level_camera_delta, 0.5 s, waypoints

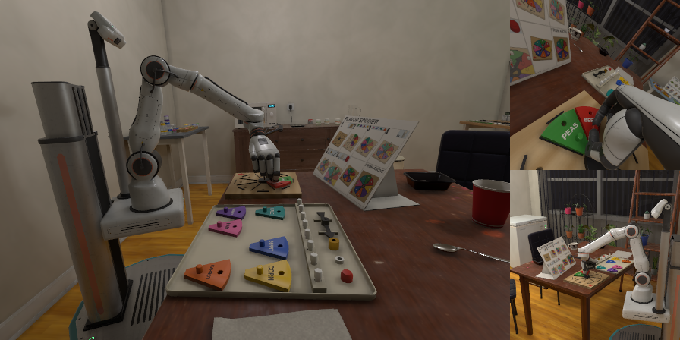R 59 306 920, 8 99 -8, 20 -10 -98, 0, tips 24 49 154, 26 77 156, 10 64 89, -15 60 80, -31 59 73. Base. Camera 336, -1 26 96, 100 4 0

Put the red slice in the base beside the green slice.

R499503500505500504499t501508496i501492496m500500500r500500500l501500500
